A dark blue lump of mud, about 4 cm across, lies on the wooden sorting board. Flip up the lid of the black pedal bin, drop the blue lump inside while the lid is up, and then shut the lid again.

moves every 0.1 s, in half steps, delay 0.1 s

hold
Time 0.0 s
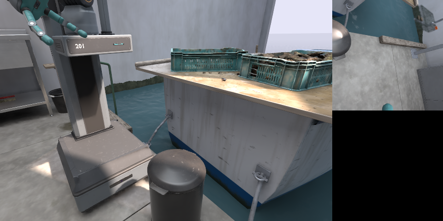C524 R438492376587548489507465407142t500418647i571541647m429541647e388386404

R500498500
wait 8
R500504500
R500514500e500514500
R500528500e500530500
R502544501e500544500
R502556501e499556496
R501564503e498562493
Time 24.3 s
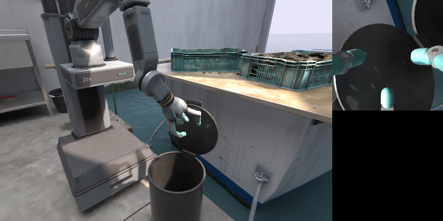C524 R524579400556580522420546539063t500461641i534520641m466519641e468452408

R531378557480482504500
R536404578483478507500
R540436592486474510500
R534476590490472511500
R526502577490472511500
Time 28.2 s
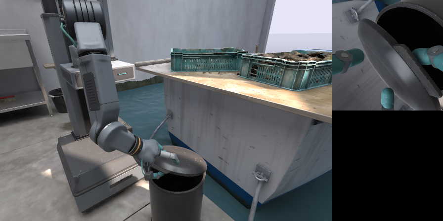C524 R501611369566568533427546551063t500460641i535520641m466520641e444499381

R488586479522516491500
R494568487518512491500
R494554492515510493500
R498540495510508495500i499499500
R499532497508506496500
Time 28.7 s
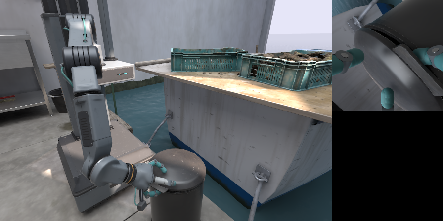C524 R499626366572559536435542563064t500460641i535520641m466520641e438523383

R499518497505504498500
hold
R500504500
hold
Rm503502501
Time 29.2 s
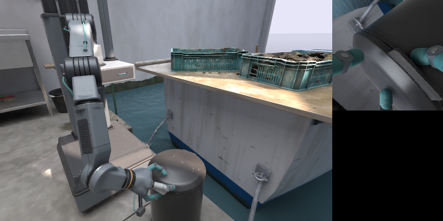C524 R499628365574557536436541565064t500460641i534519641m463518641e436528384

Rm504502501
R492500493t500489505i510506505m493509506
R474500478t500487505i512507505m490512507
R455488465497502503500m488513506
R436464459496502505500m493510503
R434430464494500513500m498502500
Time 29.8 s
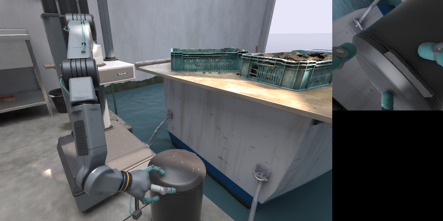C524 R494628362573558536436541565091t500448646i545526646m452530648e432526382

R444400485491500520500m502496498
R457382502489498526500m503495498
R468382514487498525500
R474396514490498522500
R480416514492498516500
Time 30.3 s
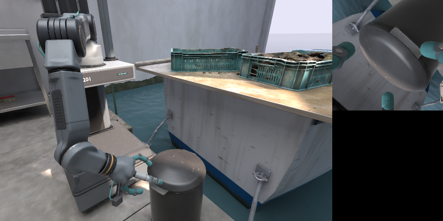C524 R484608359565570531431536563090t500447646i546526646m454527647e432492376

R486440510
hold
R497486503
hold
hold
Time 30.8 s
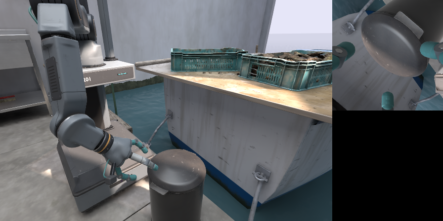C524 R481599360561574529429534562090t500447646i546526646m454527647e432482376

hold
hold
hold
hold
R502498501
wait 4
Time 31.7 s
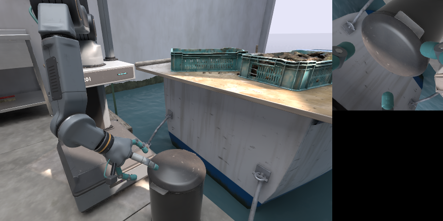C524 R482599360561574529429534561090t500447646i546526646m454527647e433482377

hold
hold
hold
hold
hold
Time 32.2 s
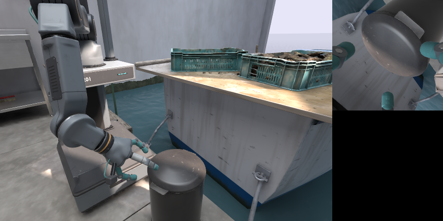C524 R482599360561574529429534561090t500447646i546526646m454527647e433482377

done
